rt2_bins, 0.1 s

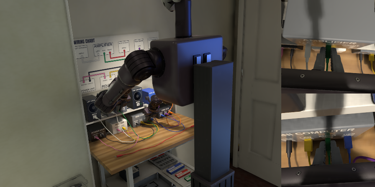R 639 -187 892, 55 0 -83, 0 -100 1, 10. L 643 41 1030, 55 0 -84, -1 -100 -1, 11. Base. Camera -714 736 1565, 81 -52 -27, -56 -82 -7

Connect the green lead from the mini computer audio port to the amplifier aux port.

0 128 128 128 128 128 128 255 128 128 128 128 128 128 255 128 128 128
